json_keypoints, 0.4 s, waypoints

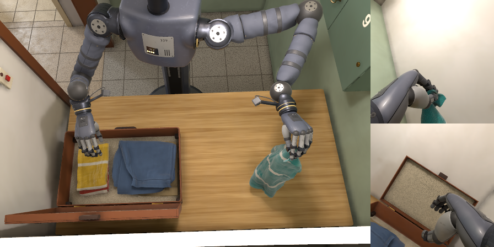R 535 -155 354, 43 28 -86, 83 25 50, 60, tips 15 9 124, 21 84 125, 4 84 125, -13 84 122, -27 86 109. L 491 523 492, 84 16 -52, -45 -34 -83, 0, tips 16 -40 125, 22 -54 127, 7 -51 125, -12 -47 122, -27 -49 109. Base. Camera 776 240 1402, -34 -8 -94, -17 99 -2
{"right": {"points": [483.0, -188.8, 456.6, 501.3, -165.4, 333.6, 567.8, -145.0, 373.5], "thumb": [14.9, 9.1, 124.4], "index": [20.6, 84.3, 125.1], "middle": [3.7, 84.3, 125.4], "ring": [-12.7, 84.4, 121.5], "little": [-27.4, 86.3, 109.5]}, "left": {"points": [390.5, 503.8, 554.4, 486.8, 519.6, 483.9, 495.7, 526.3, 500.5], "thumb": [15.8, -40.2, 124.6], "index": [22.3, -53.9, 126.7], "middle": [6.9, -50.8, 125.0], "ring": [-12.5, -46.9, 121.9], "little": [-27.2, -48.8, 109.1]}, "base": [0.0, 0.0, 0.000]}

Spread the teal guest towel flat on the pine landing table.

{"right": {"points": [482.9, -188.9, 456.6, 501.1, -165.5, 333.7, 567.7, -145.2, 373.5], "thumb": [15.0, 8.9, 124.3], "index": [20.5, 84.5, 125.1], "middle": [3.8, 84.4, 125.3], "ring": [-12.6, 84.6, 121.5], "little": [-27.4, 86.5, 109.4]}, "left": {"points": [390.2, 503.6, 554.1, 486.5, 519.3, 483.6, 495.5, 526.0, 500.1], "thumb": [21.7, -84.9, 96.1], "index": [17.8, -24.4, 111.0], "middle": [4.8, -38.7, 118.5], "ring": [-12.5, -46.8, 121.9], "little": [-27.5, -49.6, 109.0]}}
